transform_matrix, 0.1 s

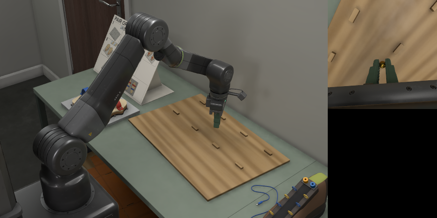R 698 2 89, 0 0 -100, -81 -59 0, 12. Base. Camera -298 -968 1071, 50 66 -55, 79 -61 -1
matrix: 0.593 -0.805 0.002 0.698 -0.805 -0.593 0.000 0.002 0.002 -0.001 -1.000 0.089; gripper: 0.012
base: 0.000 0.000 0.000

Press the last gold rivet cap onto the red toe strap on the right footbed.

matrix: 0.506 -0.863 0.001 0.667 -0.863 -0.506 -0.001 0.058 0.001 0.000 -1.000 0.091; gripper: 0.000
